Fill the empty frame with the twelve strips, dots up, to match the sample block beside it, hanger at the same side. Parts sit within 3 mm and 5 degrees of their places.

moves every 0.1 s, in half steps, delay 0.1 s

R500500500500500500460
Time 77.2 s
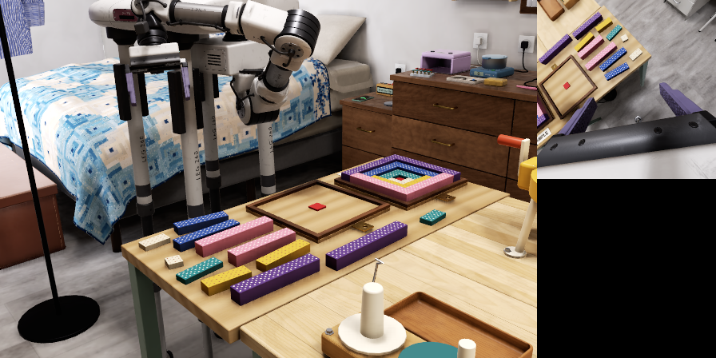C519 R435566569513583447402503480110e514533578

R502504489500498500460
R506510470501498502460
R510520446503496501460
R513530429504494502460
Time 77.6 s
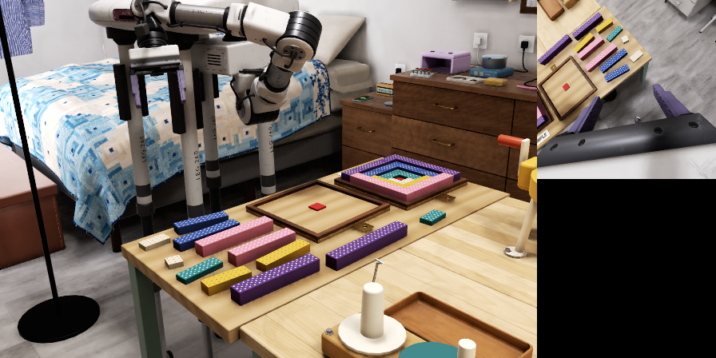C519 R436568563514584448402503479075e516535577

R516538422504492502471
R517544420504492502500e520538482
R517548420503494501500e516540480
R515550421502494503500
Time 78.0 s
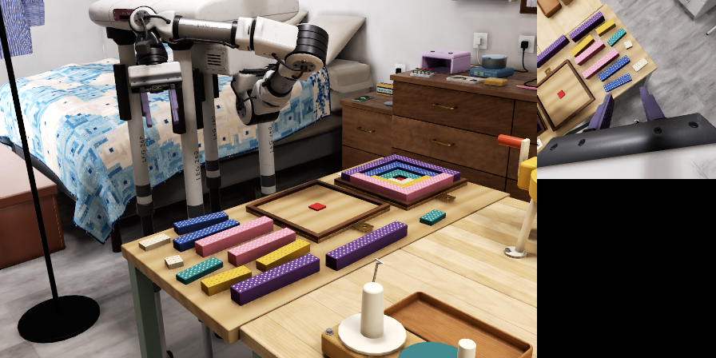C519 R439577546516586451404503473046e520543574

R515552421502492503500
R517554420502492503500
R517556420504494502500
R515558421504494502500
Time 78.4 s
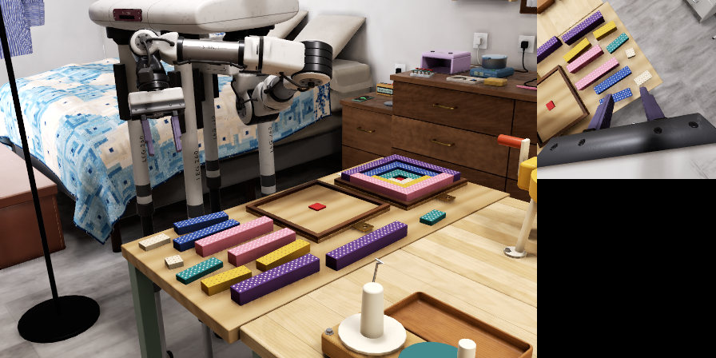C519 R442589529517587454405502468046e522550570

R515562421502494503500
R515562421501492502500
R515564421501492502500
R515566421502494503500
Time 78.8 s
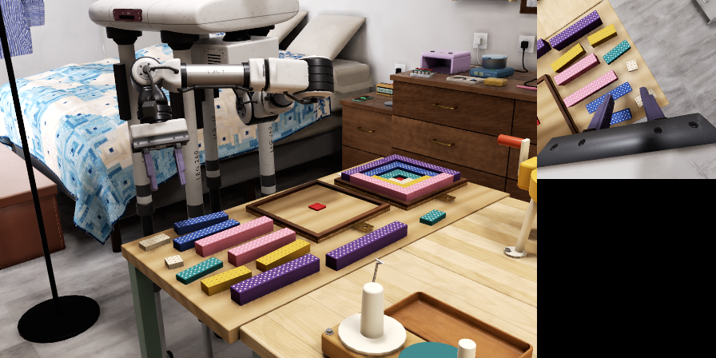C519 R445602513518588457407501463046e521558567

R514564422502494503500e490548480
R512560427502494503500
R509552441502494503500
R508538457
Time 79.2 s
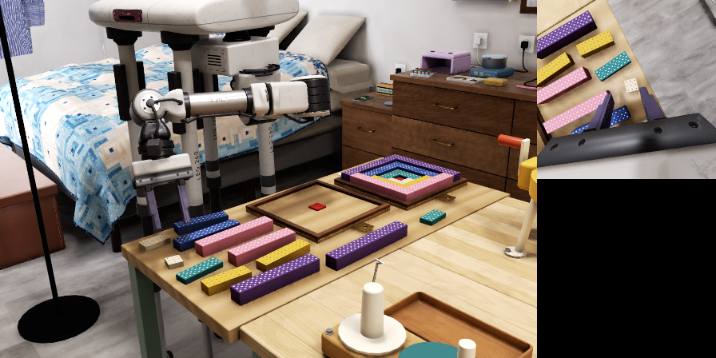C519 R448615498518590460409500459046e518567563

R504522473
R502508489500500500500
hold
hold
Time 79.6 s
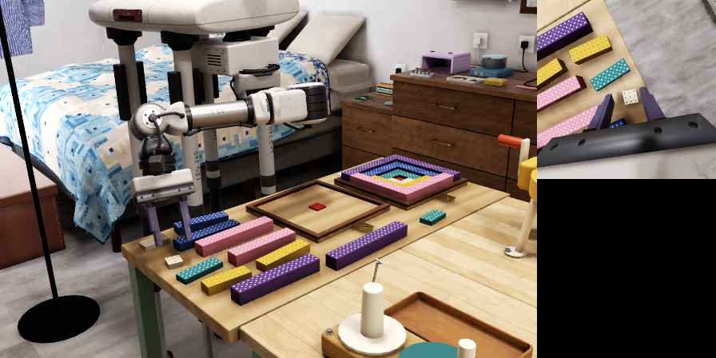C519 R448618494518590460409500458046e517568562

R498500501
hold
R498508501
R496536501500498500500
R494560499500496500500
R494554499
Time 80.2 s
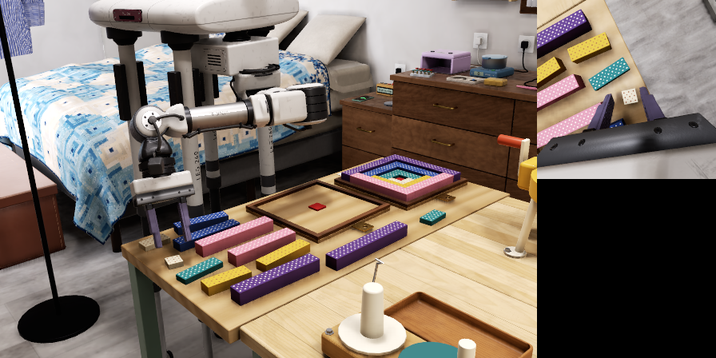C519 R448622494519590461409500458046e517571561

R498530501
R500510500
hold
hold
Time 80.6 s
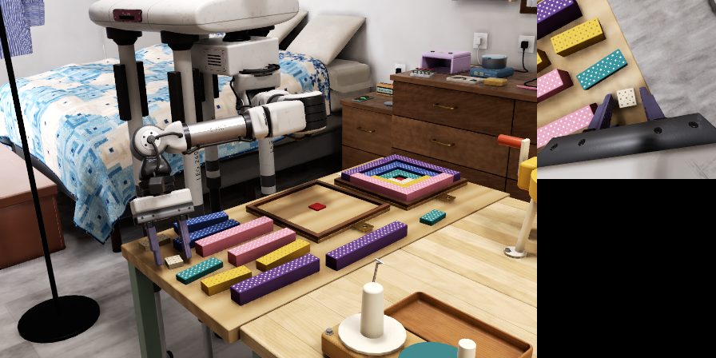C519 R447628494519590461410500457046e517573561

hold
R500500500500500500460
R500500500500500500460
R500500500500500500460
hold
R500500500500500500465
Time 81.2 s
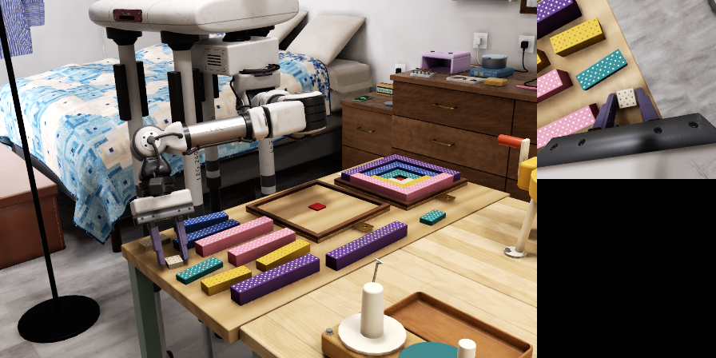C519 R447628494519590461410500457029e517573561

hold
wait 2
R500464500
R505430504
R526432519500498500500
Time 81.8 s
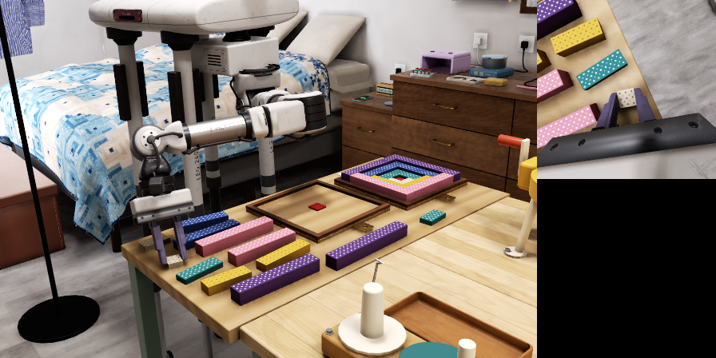C519 R447624494519590461410500457028e517570562

R555462536500494500500
R578482550500492500500
R589488559500492500500
R594492563502490499500
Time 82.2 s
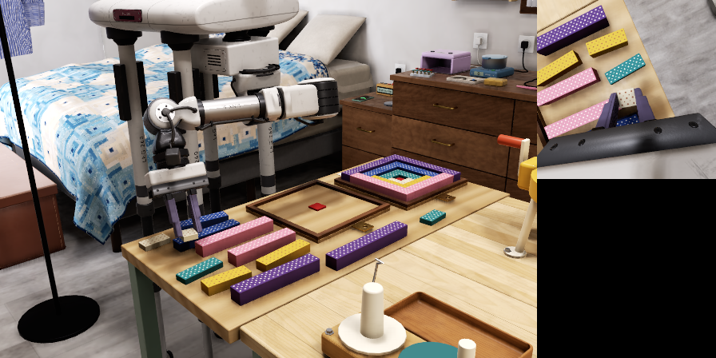C519 R460616502520590461411500453028e531566569

R596494564502490499500
R596496564502490499500
R596498564500490500500e578504568
R595500565500490500500
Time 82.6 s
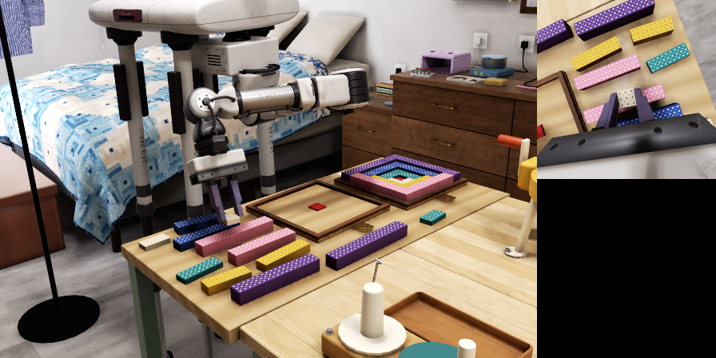C519 R480614515523590462415500448028e549565583

R595502562502490499500
R595502562502490499500
R594504563502490499500
R595506565500492500500
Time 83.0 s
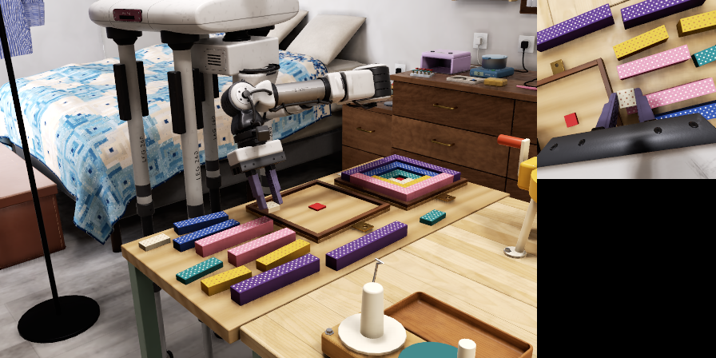C519 R500615528526590464419500442028e563566601

R594508563500492500500
R589512559500490500500
R580520553502490499500
R563530542502494499500
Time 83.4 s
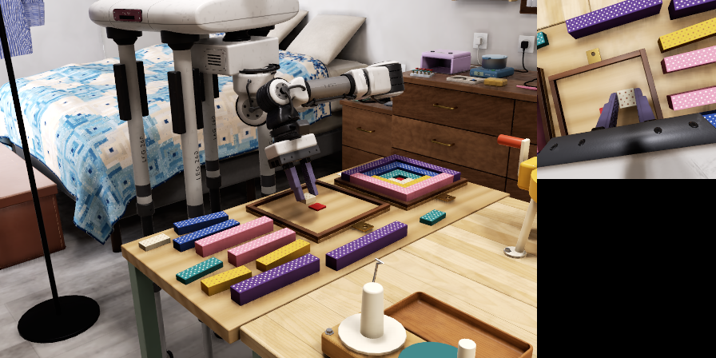C519 R519617540528590466423500437028e573569622

R545534528500496500500
R524524515500498500500
hold
hold
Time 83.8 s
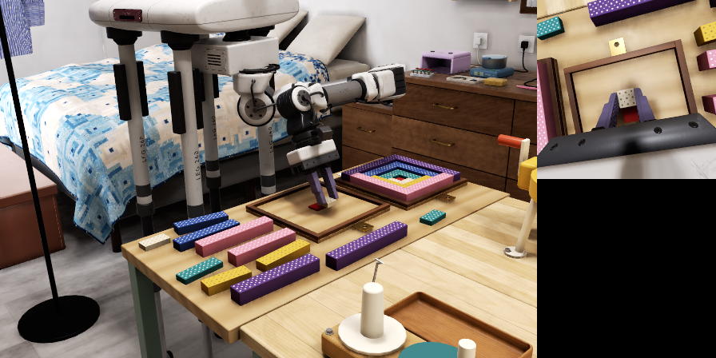C519 R528622545529590467424500435028e576572629

hold
R498510501e498510494
R497518502e499512496
R497518502e498512494
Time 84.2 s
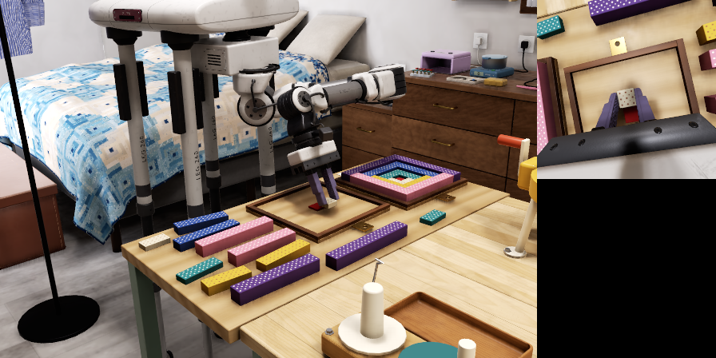C519 R527624546529590467424500435028e576573629

R497514502
R497510502
R498506501
R500502500
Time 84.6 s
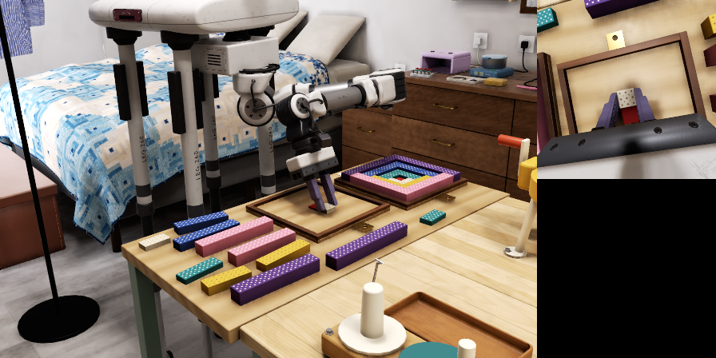C519 R527626546529590467424500435028e576575629

hold
hold
R500502500502500499517
hold
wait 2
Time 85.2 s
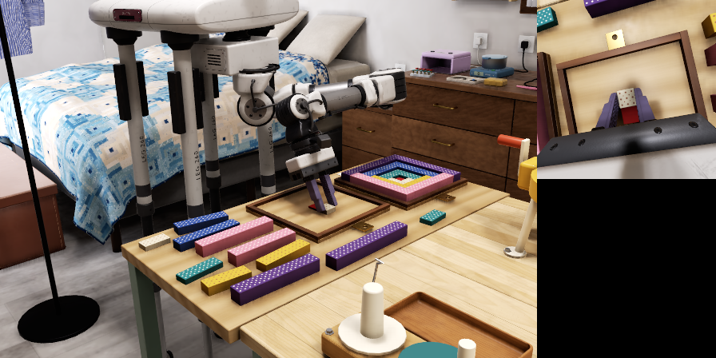C519 R527626546529590467424501435040e576575628

hold
hold
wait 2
R496470498
R491444497500504500500
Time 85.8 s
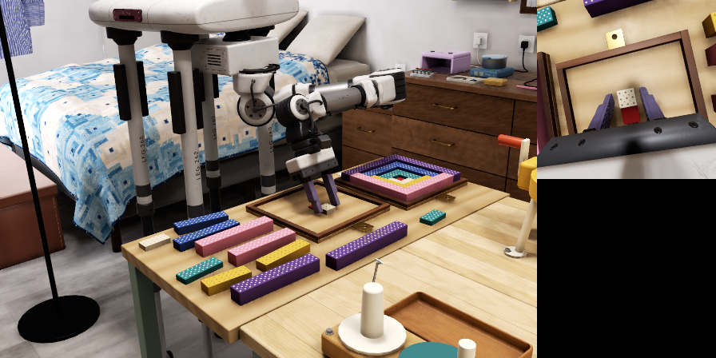C519 R526625546529590467424501435045e576574628

R473446491500514500500
R454466485500524500500
R437482477501532502500
R426488474501536502500
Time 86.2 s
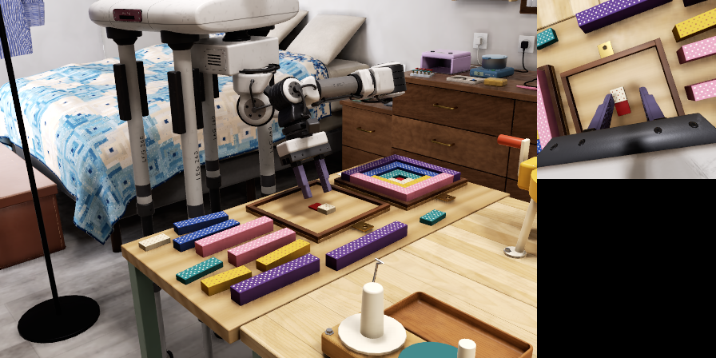C519 R518616543523590464415501447045e574570623

R420494473500538500500
R420494473500540500500
R422496472500540500500
R423496474498540501500
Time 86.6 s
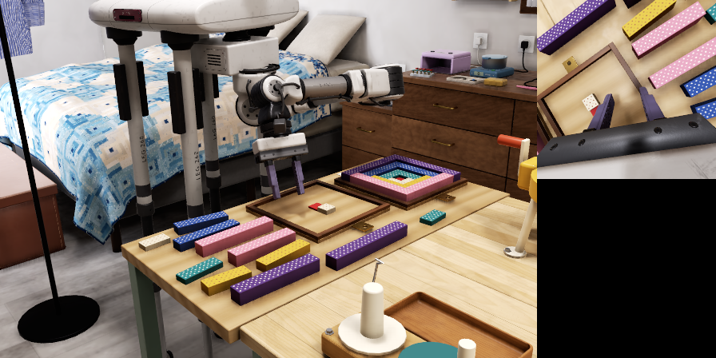C519 R501615538512590459404501473045e570569612

R421498475499540503500
R421496475501538502500
R421498475500538500500
R421500475500540500500
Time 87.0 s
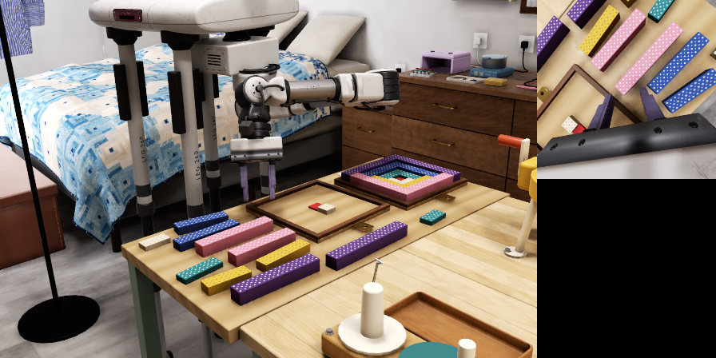C519 R484614533500590457400500501045e565570601

R421500475500540500500e469516446
R421500475500538500500
R421502475500538500500
R423504477500540500500
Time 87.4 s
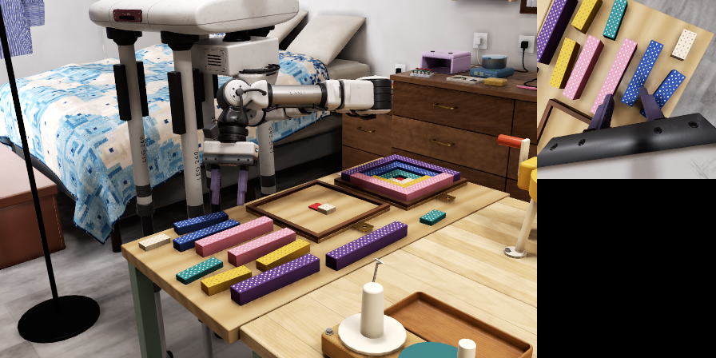C519 R468614528488591459404501529045e557572589

R421504478501540502500
R423504477501538502500
R421504475498538501500
R423506477498538501500
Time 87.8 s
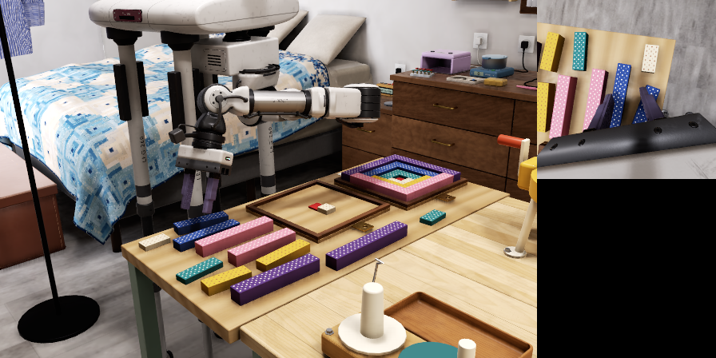C519 R451615523477591465417500555045e548575579

R426508479500538500500
R435512481500534500500
R449516483500526500500
R464518488500518500500
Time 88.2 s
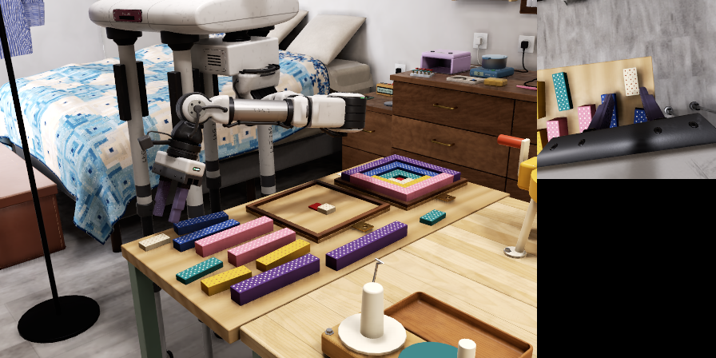C519 R437618519469591472432500574045e539578571

R482512495
hold
R500500500
hold
R500504500
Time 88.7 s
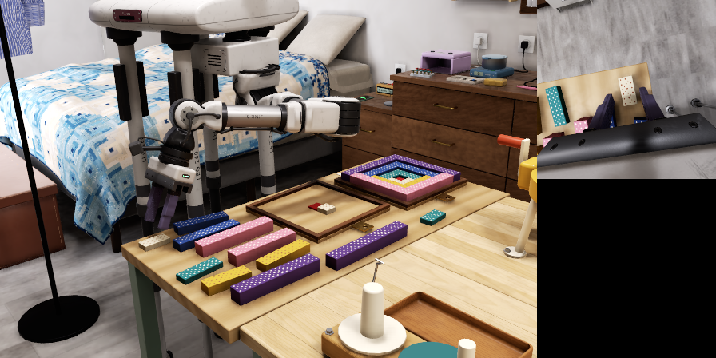C519 R435620519468591473435500576045e537579570

R500524500
R498544501
R498542501
R500526500
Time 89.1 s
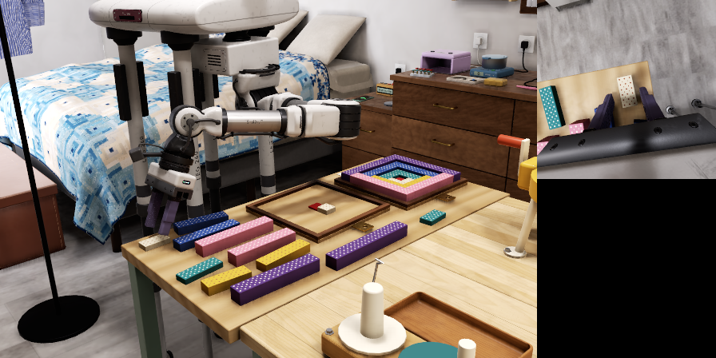C519 R435626519468591473435500576045e537582570

R500510500
R500504500
hold
hold
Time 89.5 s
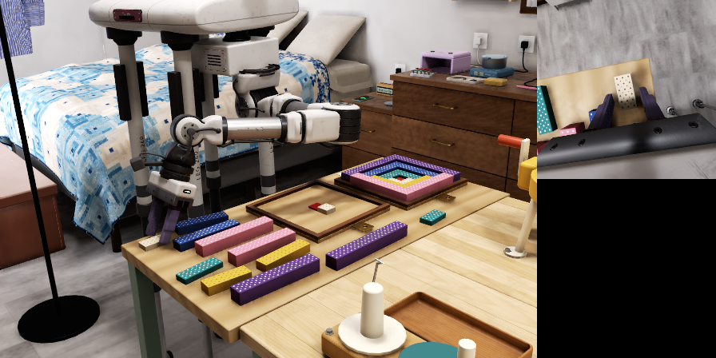C519 R435628519468591473435500576045e537583570

R500500500501500502460
R500500500501500502460
R502500499500500500460
R500500500500500500460
R500500500500500500471
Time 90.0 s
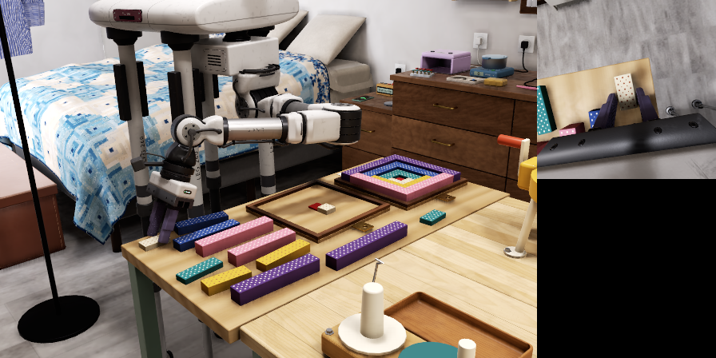C519 R435628519468591473435500576029e538583570

hold
hold
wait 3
R500464500
R503430501
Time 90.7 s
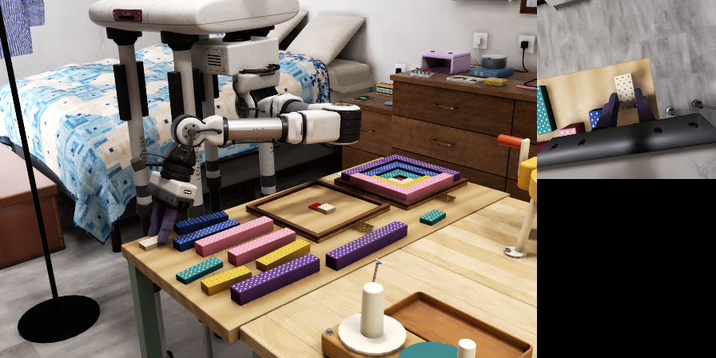C519 R435626519468591473435499576028e537582570

R519434507500490500500e508468509
R538462514500478500500e525480520
R557482518500468500500e540482531
R566490521500462500500e543482536
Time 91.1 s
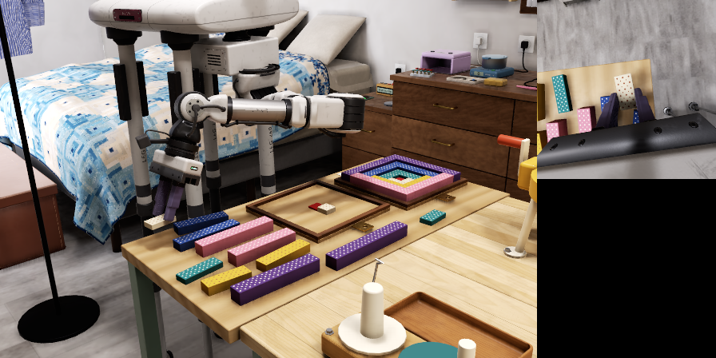C519 R442615521472591469425499566028e542576574

R570494523502460499500
R570496523502460499500
R570496523500462500500
R570496523500462500500
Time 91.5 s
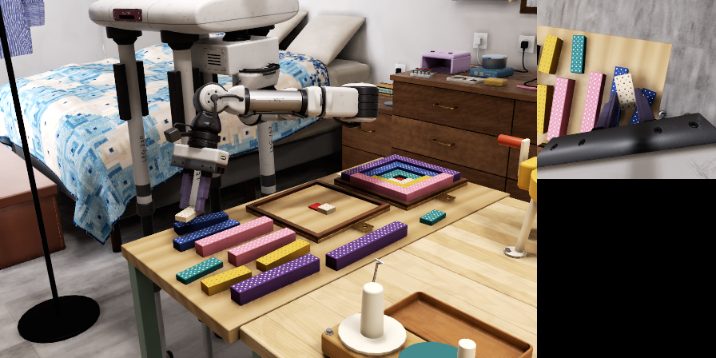C519 R457614525482591462409499542028e551573583

R570496523502460499500
R570498523502460499500
R571500525499460498500
R571500525499460498500
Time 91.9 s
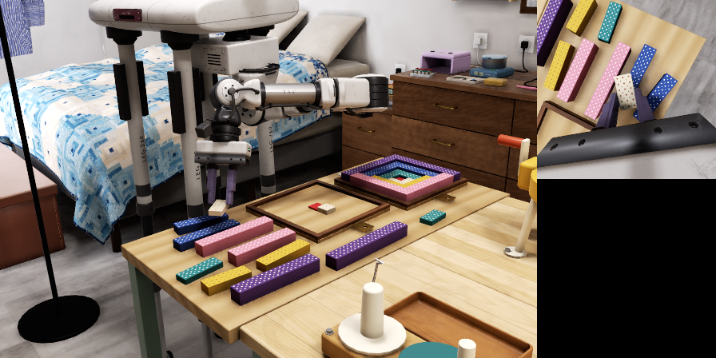C519 R472614530494591458401500515028e559570592

R570500526502460499500
R569500525502462499500
R570502523500462500500e527498545
R571504525500460500500e524500544
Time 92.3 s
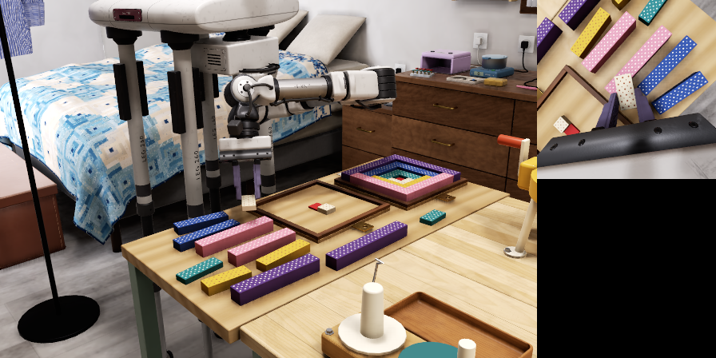C519 R487614535506591458401500486028e564568601

R570506526500460500500
R570504526502460499500
R570504526502460499500
R570506526502462499500
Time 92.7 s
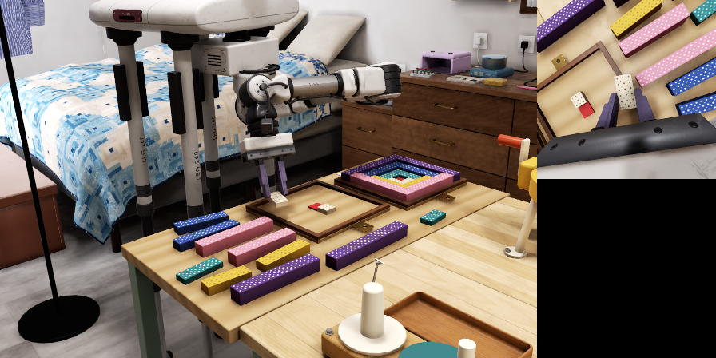C519 R501615540518591462409500458028e569567610

R566512524500464500500
R560516523500466500500
R547524517500474500500
R534528511500482500500
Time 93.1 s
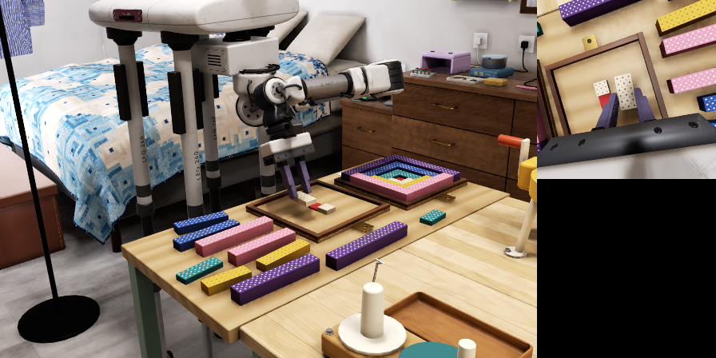C519 R514618545526591467422500438028e572567619

R516520506500490500500
hold
hold
hold
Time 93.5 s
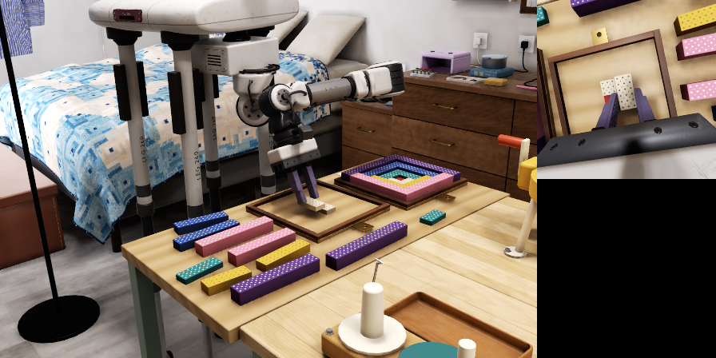C519 R516621545527591469425500434028e572568620

R501512502
R504522502499500498500
R504524502
R501516502
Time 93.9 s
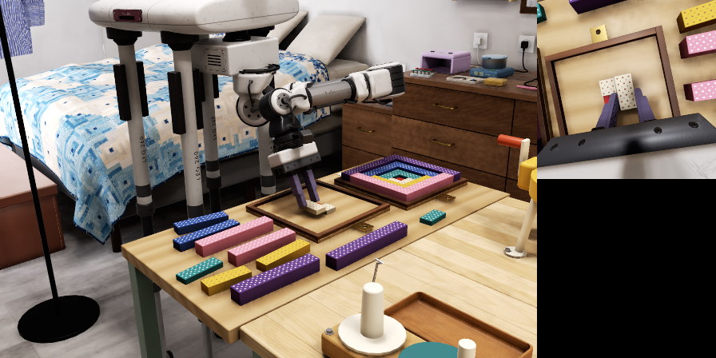C519 R517624546528590468424500434028e573570620

R501510502
R501506502
hold
hold
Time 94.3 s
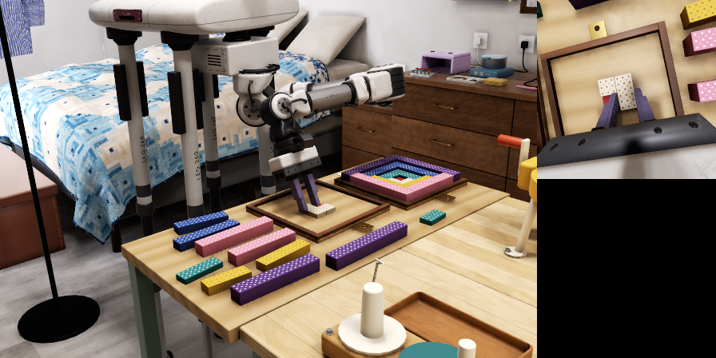C519 R517626546528591468425500434028e573570620

R500500500500500500517
hold
hold
hold
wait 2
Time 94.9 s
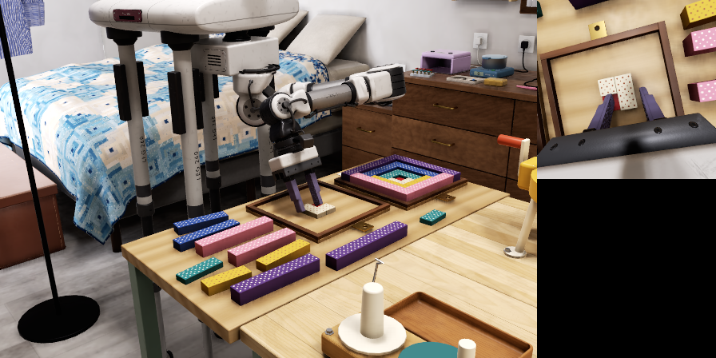C519 R517626546528591468425500434045e573570620

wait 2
R506472498502500499530
R515446497
R537448495500498500500
R563468490
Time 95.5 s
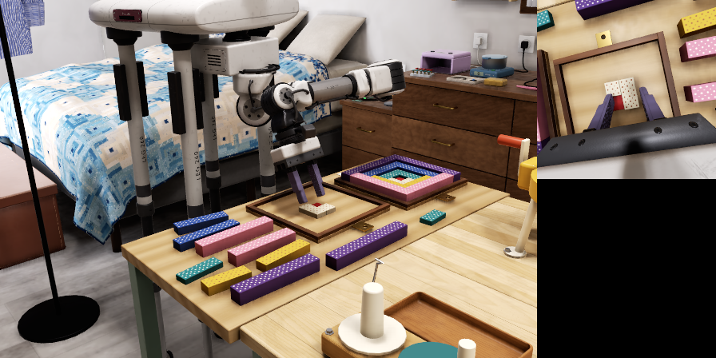C519 R520618545528591468425501434049e573567623

R586482485501498502500
R599488483500498500500
R603492483500498500500e512522547
R604496484500498500500
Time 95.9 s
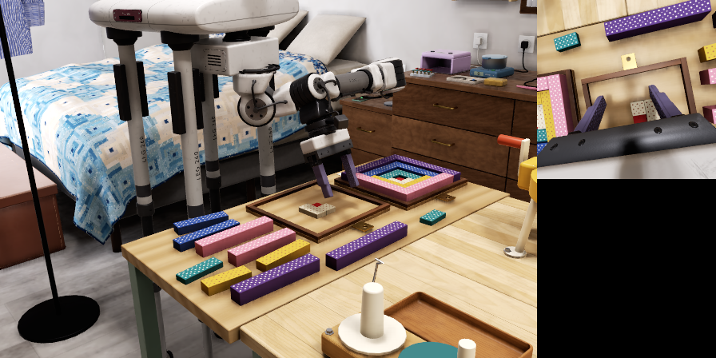C519 R540615542528591469426501433075e576570634

R605498482500496500500
R605500482
R603504483
R604508484499498498500
